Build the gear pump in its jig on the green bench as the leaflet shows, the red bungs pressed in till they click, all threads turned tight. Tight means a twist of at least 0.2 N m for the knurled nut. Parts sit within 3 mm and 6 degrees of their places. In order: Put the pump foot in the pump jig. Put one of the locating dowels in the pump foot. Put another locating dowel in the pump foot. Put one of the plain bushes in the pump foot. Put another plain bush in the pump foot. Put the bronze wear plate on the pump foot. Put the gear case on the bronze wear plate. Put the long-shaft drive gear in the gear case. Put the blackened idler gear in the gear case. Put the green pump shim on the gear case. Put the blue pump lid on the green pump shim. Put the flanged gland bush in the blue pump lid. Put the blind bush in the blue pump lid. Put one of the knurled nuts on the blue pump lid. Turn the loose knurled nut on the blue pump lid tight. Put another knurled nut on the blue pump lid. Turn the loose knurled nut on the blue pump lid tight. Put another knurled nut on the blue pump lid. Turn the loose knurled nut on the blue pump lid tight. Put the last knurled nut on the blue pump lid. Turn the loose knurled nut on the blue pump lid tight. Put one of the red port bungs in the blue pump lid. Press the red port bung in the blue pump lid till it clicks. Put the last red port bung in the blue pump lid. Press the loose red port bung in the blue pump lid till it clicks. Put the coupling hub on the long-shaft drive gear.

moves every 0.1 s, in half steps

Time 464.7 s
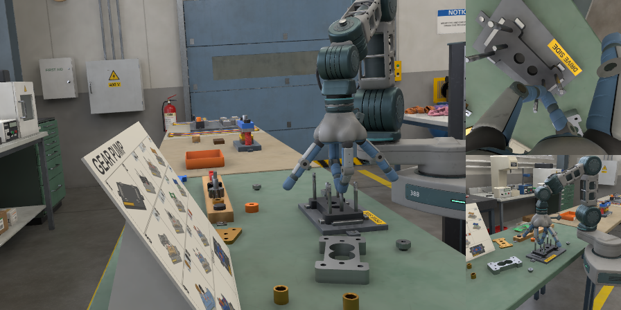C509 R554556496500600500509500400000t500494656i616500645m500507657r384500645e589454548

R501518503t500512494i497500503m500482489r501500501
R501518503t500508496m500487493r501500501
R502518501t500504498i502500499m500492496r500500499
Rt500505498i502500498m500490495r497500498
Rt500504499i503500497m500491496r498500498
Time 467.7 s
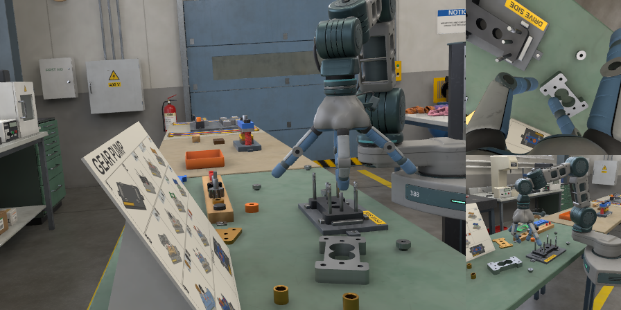C509 R547546466500600501481501402032t500474658i624500638m500526658r376500638e581456527

R479524402500524500500
R479524402499524502500
R480524403499526502500
R479522405497526501500
R479524402497524501500
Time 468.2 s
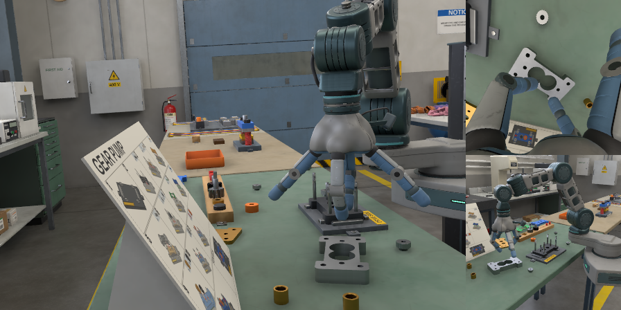C509 R542552440501600501459501409032t500474658i624500638m500526658r376500638e574464503

R479524402499524502500
R479524402499526502500
R479524402498526503500e484556416
R478526404499526502500
R478528406499526502500
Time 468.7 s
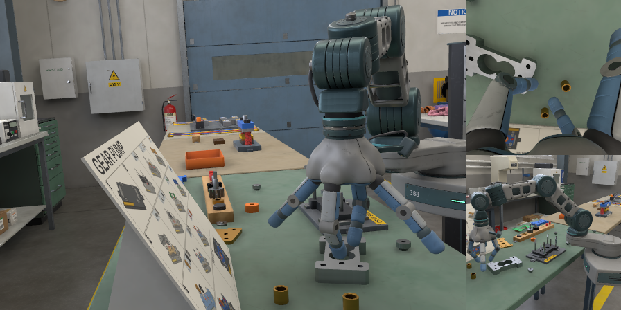C509 R536559415501600502438502421032t500474658i624500638m500526658r376500638e569478479

R482530415497522501500
R488528442497514501500
R492520470499508502500
R495510488
hold
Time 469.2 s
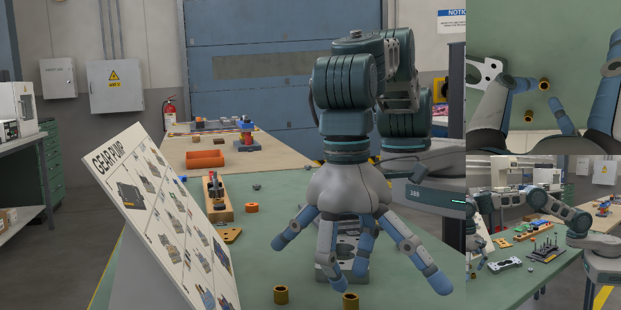C509 R534564403500600501431501428032t500474658i624500638m500526658r376500638e568490465

hold
hold
hold
R501512498
R502526497
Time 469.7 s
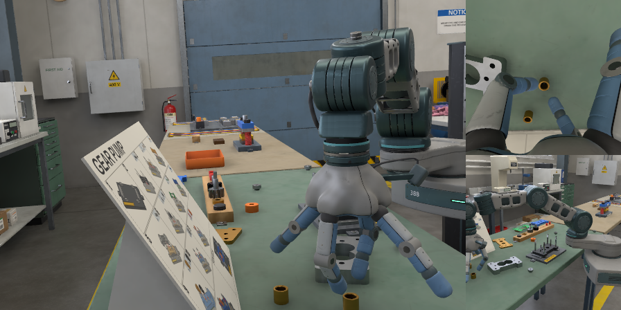C509 R534566403500600501431501428032t500474658i624500638m500526658r376500638e568490465

R504534498500498500500
R503530499
R499520502
R500512500
hold
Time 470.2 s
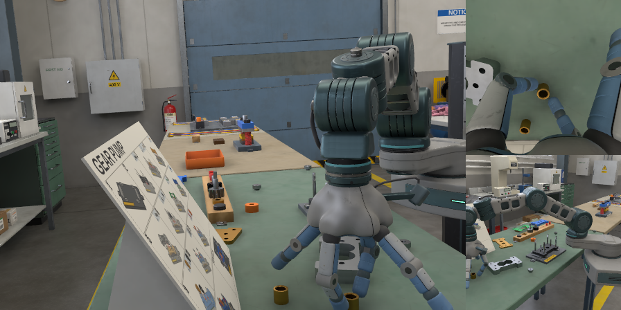C509 R534572403500600501432501427032t500474658i624500638m500526658r376500638e568492465

hold
hold
Rt500505500m500495500
hold
Rt500505500m500495500
Rt500505500m500495500
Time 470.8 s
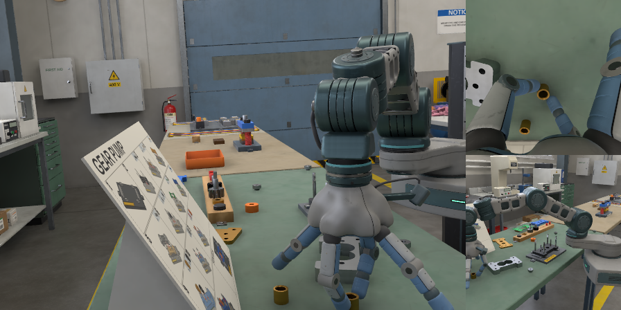C509 R534571403500600501432501427023t500479658i624500638m500521658r376500638e568492465

Rt500505500m500495500
Rt500506500m500495500
Rt500503498m500496498
Rt500507496i497500503m500489494r502500502
Rt500510493i494500505m500482489r506500505
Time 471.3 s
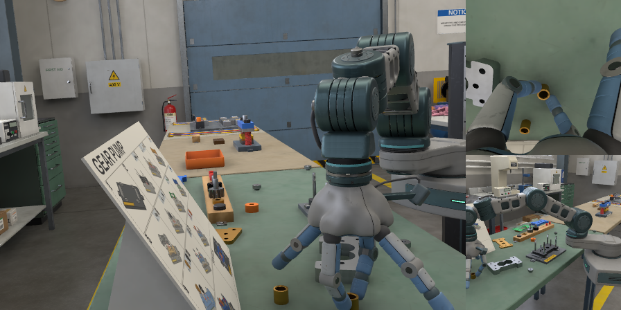C509 R534571403500600501432501427017t500483658i623500638m500519658r376500638e568492465

Rt500511494i493500506m500481489r507500506
Rt500511494i493500505m500481490r507500506
Ri493500505r507500505
Ri493500505r507500505
Ri493500505r507500505
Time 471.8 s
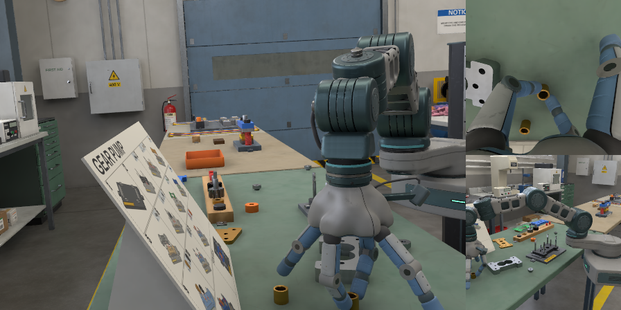C509 R534571403500600501432501427016t500483657i613500646m500518657r387500647e568492465

Ri493500505r507500505
Ri493500504r507500505
Ri493500504
Ri492500504r502500501
Rr498500499
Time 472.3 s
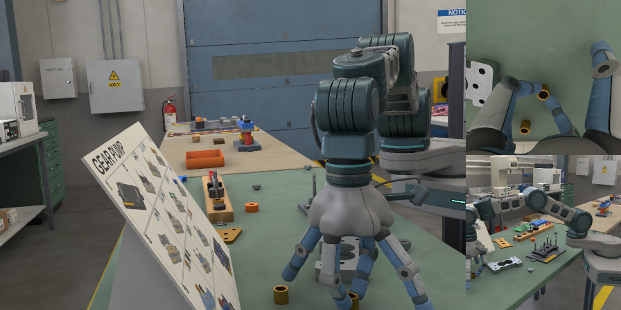C509 R534571403500600501432501427016t500483657i603500653m500518657r395500653e568492465

Ri494500503
Rr500500499
Rr499500499
R500496504
R503482518500504500500t500511495r504500502
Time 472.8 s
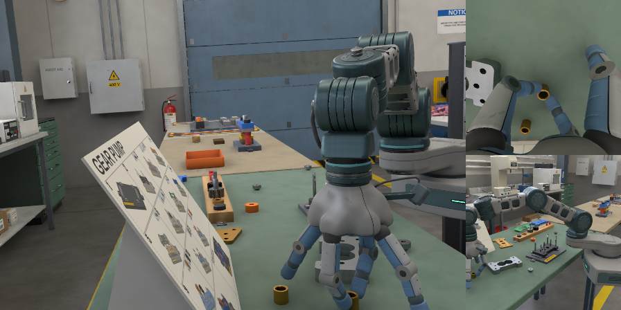C509 R535571404500600501431501427016t500483657i598500655m500518657r393500651e568491465

R507466536500506500500
R509456563497512501500
R513456584498516499500r505500502
R516460600500520500500
R517466602501520498500r505500502
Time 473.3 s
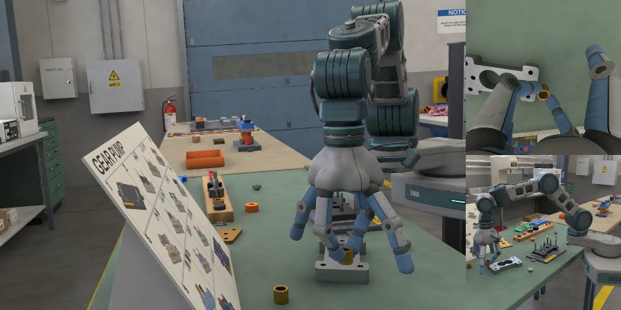C509 R538561423499600500422499437016t500483657i598500655m500518657r400500654e570475482

R517470602501520498500
R517470602501518498500
R518470603503518499500
R518470603503520499500
R517470602501520498500
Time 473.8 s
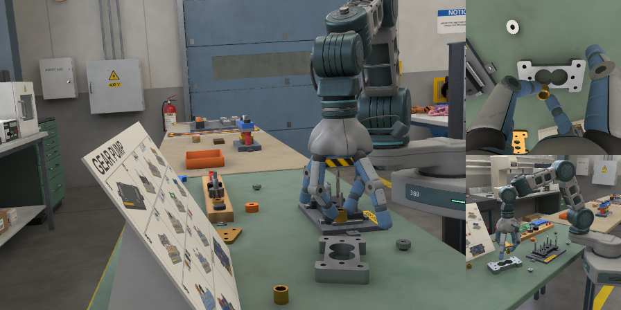C509 R542553451499600500412499452016t500483657i598500655m500518657r402500655e575462506

R517468602501520498500
R517468602501520498500e527478597
R517470602500520500500
R516470604500520500500
R517470602503520499500
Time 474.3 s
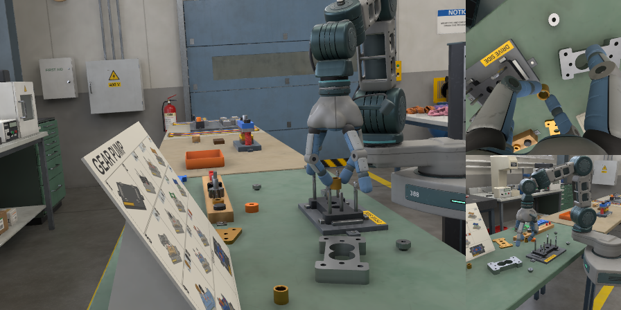C509 R547545478499600499405498469016t500483657i598500655m500518657r402500655e584455533

R517470602503520499500
R517472602501520498500
R518476603501520498500
R517486602501518498500
R514514594503518499500
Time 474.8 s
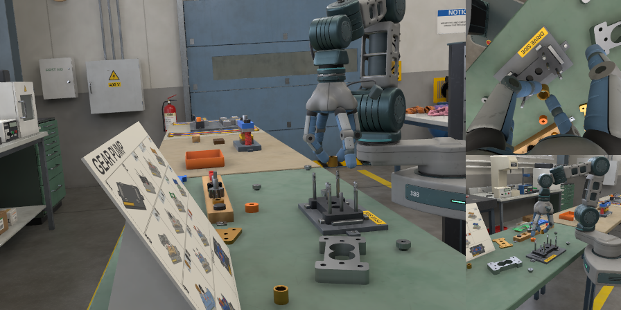C509 R551540505499600499401499486016t500483657i598500655m500518657r402500655e596455556

R512544579503516499500
R508576546
R503592518e471492486
R501578503500500500500e461492480
R499552502e471496483
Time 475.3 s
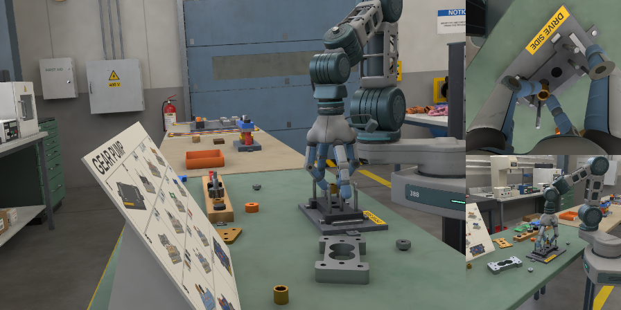C509 R553559514499600500400499491016t500483657i598500655m500518657r402500655e595454558

R500524500e486500492
hold
hold
hold
R498500499
R498504499
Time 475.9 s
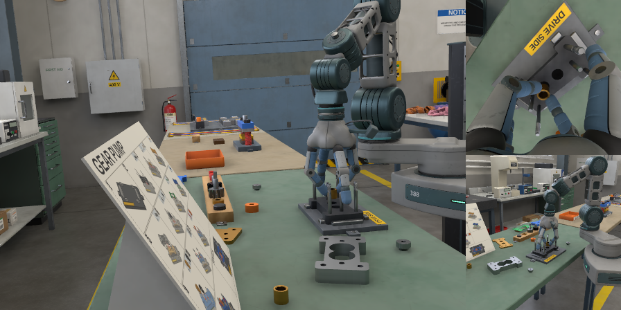C509 R553561514499600500400499491016t500483657i598500655m500518657r402500655e593454557

R497508498498500499500
R498510499
R497510501
R500510500
R500510500
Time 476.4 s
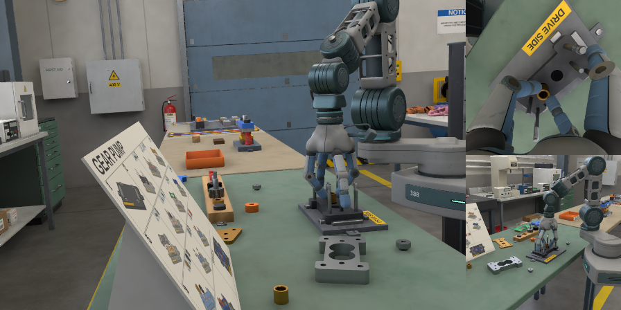C509 R552563514500600499400499491016t500483657i598500655m500518657r402500655e592454556

R500510500e492502502
R500510500
R502510501
R500512500
R500512500
